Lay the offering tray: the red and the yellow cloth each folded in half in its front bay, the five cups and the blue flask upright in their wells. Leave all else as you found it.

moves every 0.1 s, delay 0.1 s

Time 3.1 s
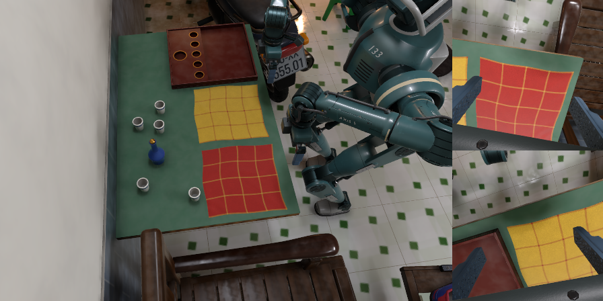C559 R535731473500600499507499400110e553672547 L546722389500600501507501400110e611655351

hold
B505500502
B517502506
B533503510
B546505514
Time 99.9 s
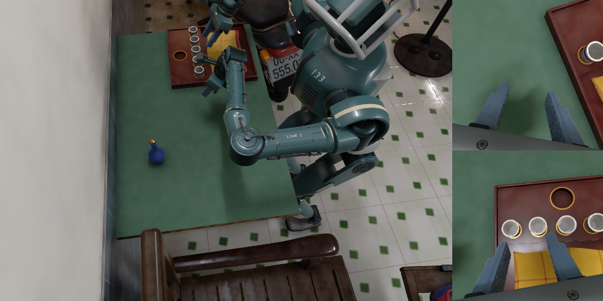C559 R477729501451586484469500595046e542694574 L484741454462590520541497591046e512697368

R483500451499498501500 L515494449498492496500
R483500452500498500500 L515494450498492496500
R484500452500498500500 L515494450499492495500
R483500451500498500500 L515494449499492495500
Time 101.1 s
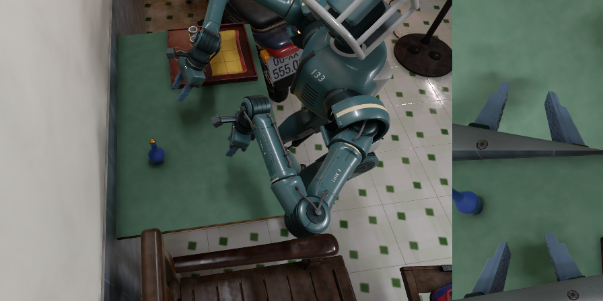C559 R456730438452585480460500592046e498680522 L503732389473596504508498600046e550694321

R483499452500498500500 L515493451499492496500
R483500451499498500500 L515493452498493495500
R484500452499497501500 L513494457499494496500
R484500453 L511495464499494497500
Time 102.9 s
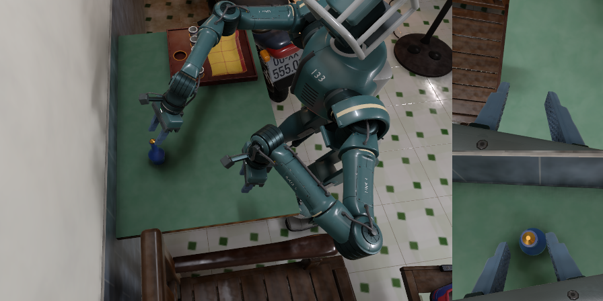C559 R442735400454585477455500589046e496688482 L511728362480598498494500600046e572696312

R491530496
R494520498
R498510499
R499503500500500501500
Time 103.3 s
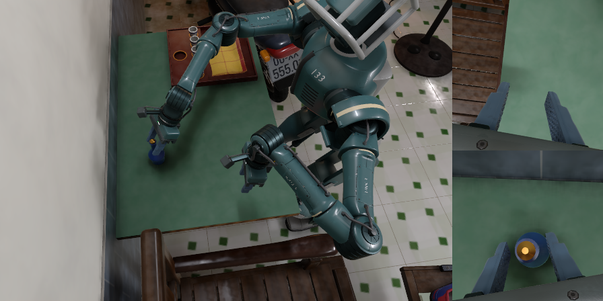C559 R439745399454585477455500589046e496693480 L511728362480598498494500600046e572696312

hold
hold
hold
R500500500500500500460
R500500500500500500460
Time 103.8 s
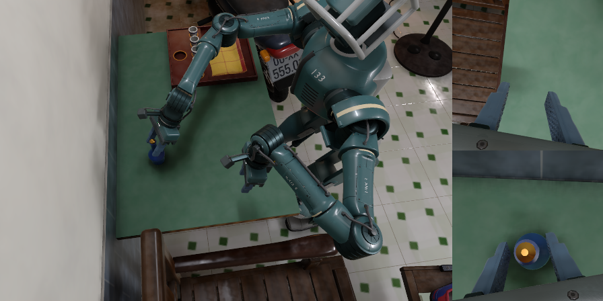C559 R439746399453585477455500589045e496693480 L511728362480598498494500600046e572696312

R500500500500500500460
R500500500500500500464
hold
hold
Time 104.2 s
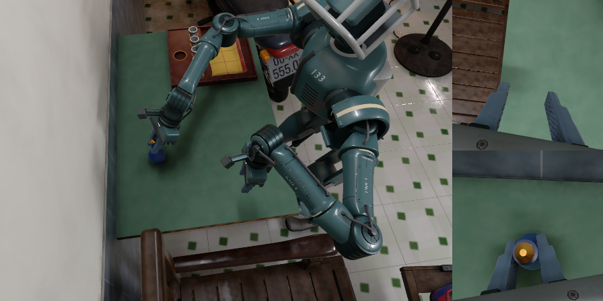C559 R439746399453585477455500589023e496693480 L511728362480598498494500600046e572696312

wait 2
R500498500
R500495500
R500486503
R501479509
R502478522500502500500
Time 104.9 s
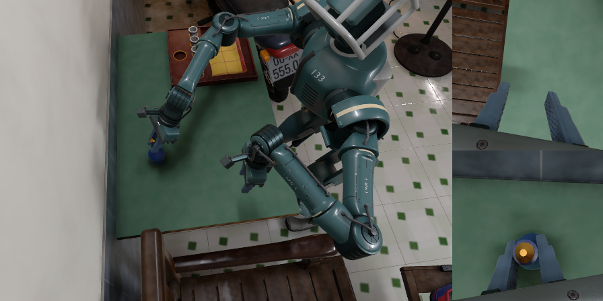C559 R439742400453585477455500589023e495691482 L511728362480598498494500600046e572696312

R503482535500503500500
R503487545500503500500e496485546
R503491550500503499500e498487548
R504495552500504499500
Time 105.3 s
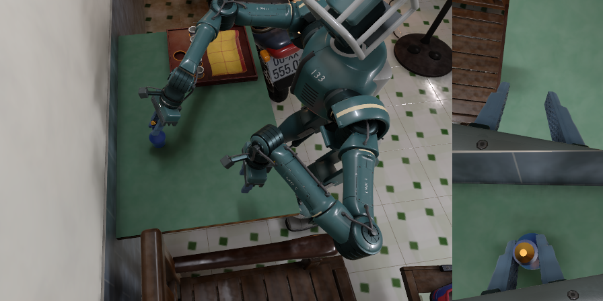C559 R440735416452585478459500591023e494685500 L511728362480598498494500600046e572696312

R505499552500504500500
R504500552500504500500
R504500552500503499500
R504500552500503499500
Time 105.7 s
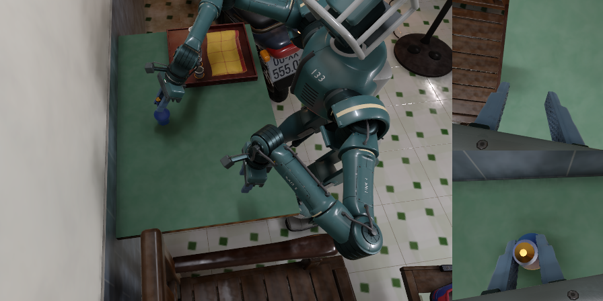C559 R442734438451585481464500593023e496684521 L511728362480598498494500600046e572696312

R504500552501504500500
R504500552501504500500
R504500552500504500500e520500540
R504500552500504500500e522501538
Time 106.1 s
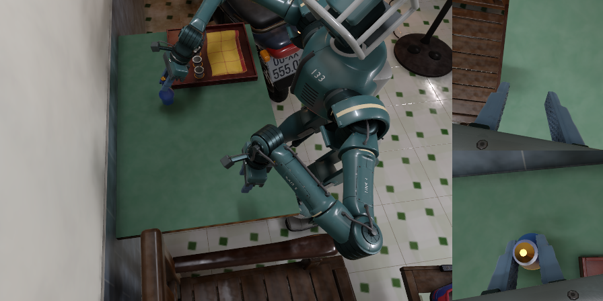C559 R443735460450585484469500595023e504685540 L511728362480598498494500600046e572696312

R505500551500503499500e524504537
R505500552500503499500e526505535
R504500551500504500500
R504500551500504500500
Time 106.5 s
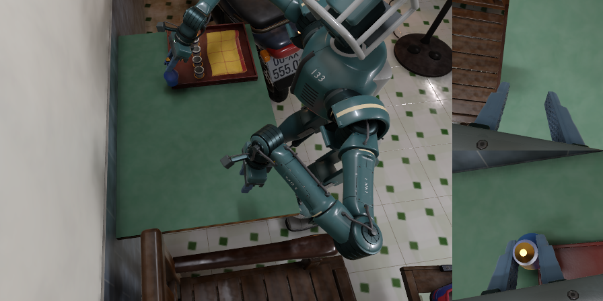C559 R445735483450585486474500597023e515687555 L511728362480598498494500600046e572696312

R504501552500504500500
R505503551500503500500
R504506550500503500500
R504507545500503500500
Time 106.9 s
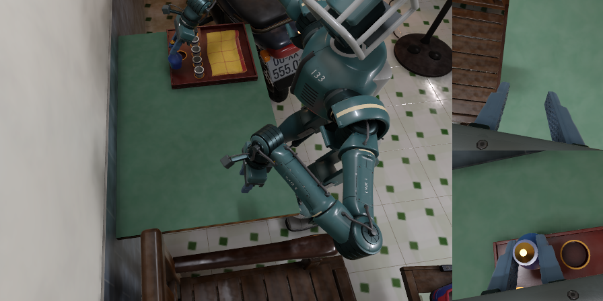C559 R447736505449585489479500598023e529692567 L511728362480598498494500600046e572696312

R503506536500503500500
R502504523
R501502511
R500500503
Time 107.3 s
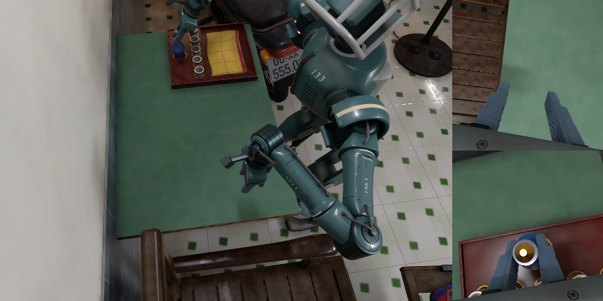C559 R448738518448585490482500598023e535694571 L511728362480598498494500600046e572696312

hold
hold
R500501500
R500502500
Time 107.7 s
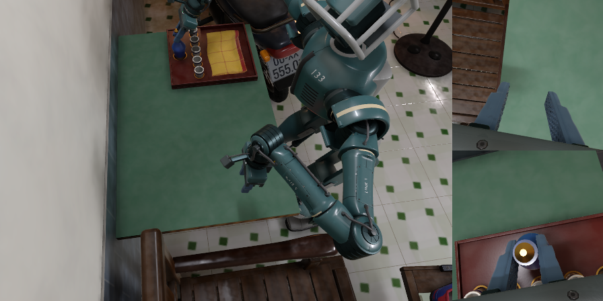C559 R448738519448585490482500598023e535694571 L511728362480598498494500600046e572696312

R500506500
R500510500
R501511500
R501510500
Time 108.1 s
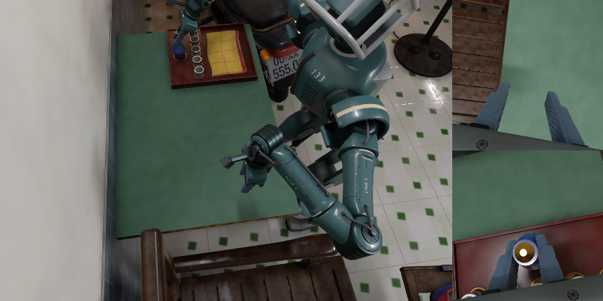C559 R448742519448585490482500598023e535695571 L511728362480598498494500600046e572696312

R500507500
R500504500
hold
hold
R500501499500501499513
